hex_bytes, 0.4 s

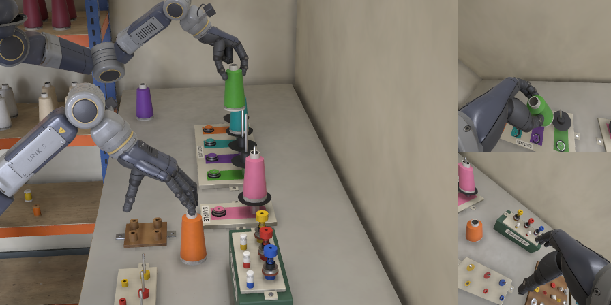R -137 606 1102, 0 100 0, 100 0 7, 96, tips 15 -12 123, 21 106 124, 4 106 125, -13 107 122, -28 104 102. L 3 561 1753, 20 94 -27, -81 0 -58, 38, tips 14 -21 124, 24 -74 125, 6 -74 125, -10 -43 56, -22 -42 51. Base. Camera 1693, -1 41 91, 100 1 0

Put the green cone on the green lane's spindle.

7F6800803800800800000800800800800800800800800800800800800800800800A788269237E27ED82EC14800800800800800800800800800800800800800800800800800800
